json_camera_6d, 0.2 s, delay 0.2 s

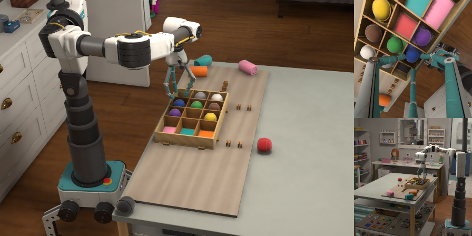R 5 -101 2027, 5 82 56, -97 -10 22, 48, tips 0 -31 200, 26 15 199, -26 15 199. Base. Camera 1158, -4 -83 -56
{"arm": {"position": [0.005, -0.101, 2.027], "rotation": [-0.234, 0.557, -0.797, -0.971, -0.096, 0.218], "gripper": 0.048, "thumb": [0.000, -0.031, 0.200], "index": [0.026, 0.015, 0.199], "middle": [-0.026, 0.015, 0.199]}, "base": [0.000, 0.000, 0.000]}

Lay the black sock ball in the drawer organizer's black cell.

{"arm": {"position": [0.000, -0.092, 2.015], "rotation": [-0.276, 0.553, -0.786, -0.960, -0.121, 0.252], "gripper": 0.061, "thumb": [0.000, -0.040, 0.200], "index": [0.034, 0.020, 0.199], "middle": [-0.035, 0.020, 0.199]}, "base": [0.000, 0.000, 0.000]}
